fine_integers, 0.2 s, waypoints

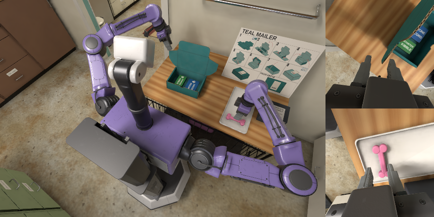R 395 -333 75, 0 0 -100, 100 -2 0, 34. L 581 184 217, 22 -30 -93, -89 -46 -6, 38. Base. Camera -126 -226 798, 43 31 -85, 50 -86 -7
39468,-33305,7537,-22405,-22001,-28,3371,58115,18431,21676,25152,-15524,5207,3793,0,0,0

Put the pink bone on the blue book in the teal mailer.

39486,-33409,7322,-22404,-22000,-27,3371,58089,18379,21711,25157,-15532,5207,3793,0,0,-1
